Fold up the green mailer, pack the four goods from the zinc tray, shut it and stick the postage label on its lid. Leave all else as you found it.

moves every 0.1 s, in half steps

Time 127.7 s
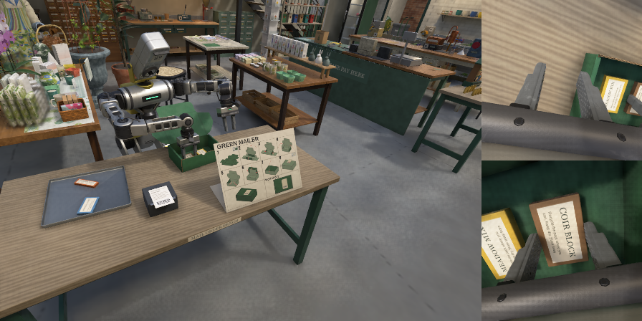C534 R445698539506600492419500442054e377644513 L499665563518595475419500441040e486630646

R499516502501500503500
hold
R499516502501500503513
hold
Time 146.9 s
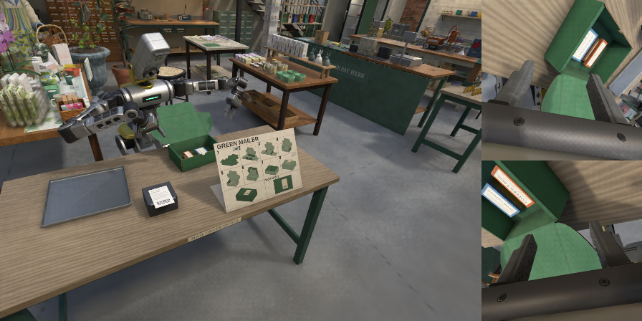C534 R404665530534584544409541493066e319646501 L491658590463579451463439430066e482638678

R402486501553524491500 L466486564486480549500
R423488519555526491500 L452490566484480552500
R446488541558528490500 L437494570484478557500
R459490554559530488500 L424496573484478559500
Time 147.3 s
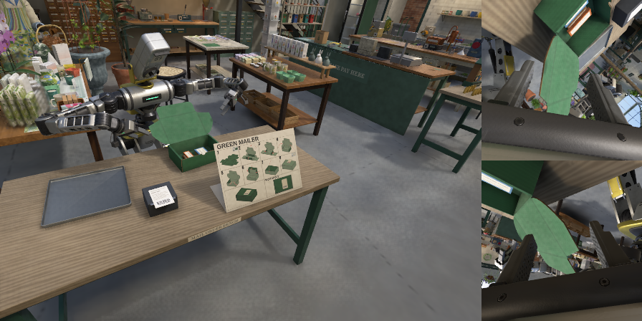C534 R387663534550558564414543527066e290643513 L481656604446555437501425434066e471640697

R467490557561530489500 L421496575481478560500
R471490553556530489500 L428494570483478556500
R484494530534520494500 L456496541490486535500
L484500515
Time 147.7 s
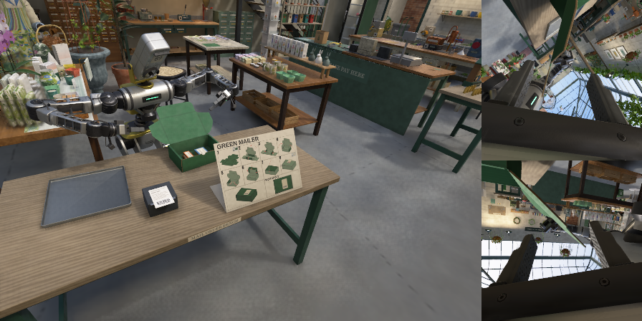C534 R381661545567529568426534558066e276633526 L467654618442526423538425446066e453635714

R501500498503500499500
hold
hold
hold
hold
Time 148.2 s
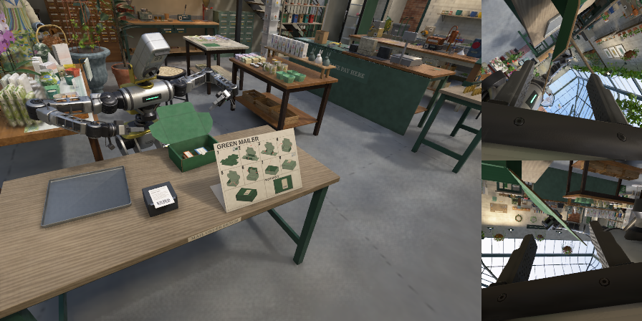C534 R381661544567528569426534559066e276633526 L467655618441525423538425446066e453635714

L500498500
L502498501
hold
hold
hold
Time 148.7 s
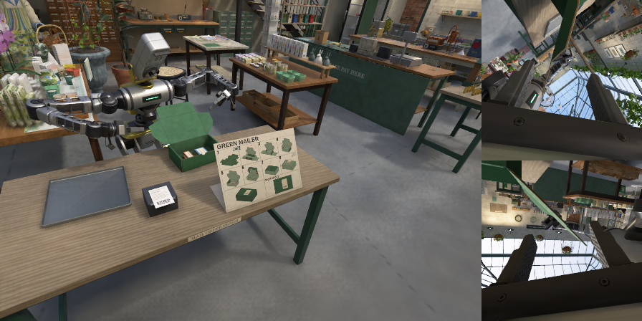C534 R381661544567528569426534559066e276633526 L468654618441525423538425446066e453635714

L473506472
L446512446
L434512434
L437510437
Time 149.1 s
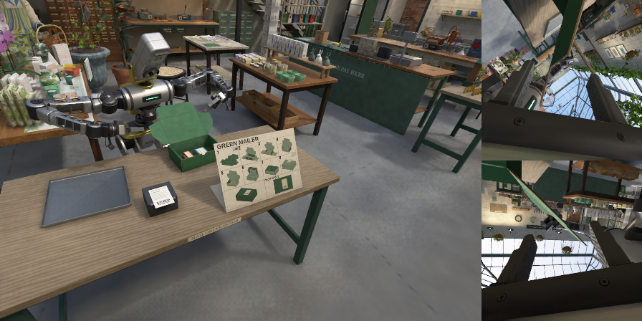C534 R381661544567528569426534559066e276633526 L458656608441525424538425446066e455635712

L439506441503498504500
L445498443508498506500
L457488445515500511500
L469480444519500516500
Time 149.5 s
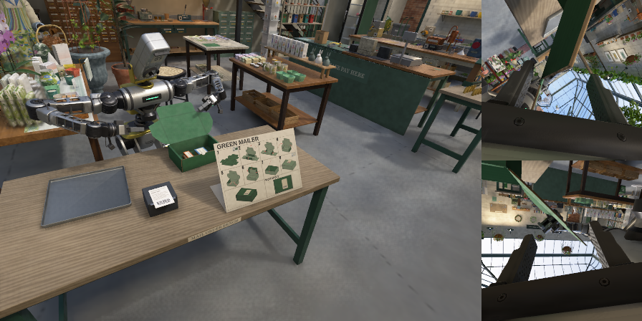C534 R381661544567528569426534559066e276633526 L447656596440527425542430441066e462637707

L475476444525500518500
L480476449526500519500e551516442
L491484467516498512500e533506462
Le512500488
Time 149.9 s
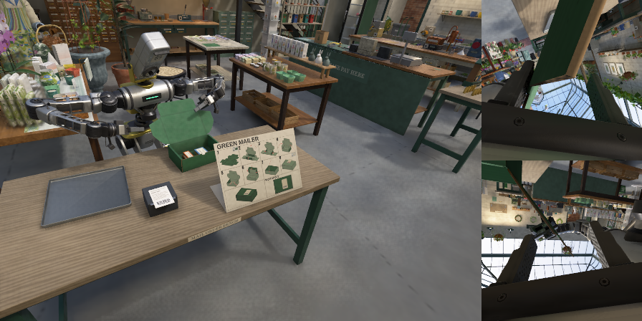C534 R381661544567528569426534559066e276632526 L443651586436532430549446431066e472640696

L500500500
L500500500500500500500
hold
L500500500500500500460
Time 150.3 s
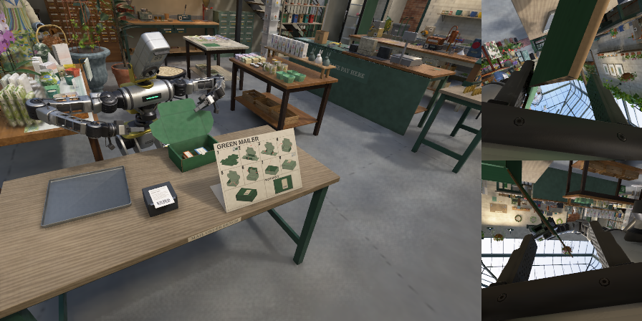C534 R381661544567528569426534559066e276633526 L443651586436532430549446431066e472640696

L500500500500500500460
L500500500500500500460
L500500500500500500473
hold
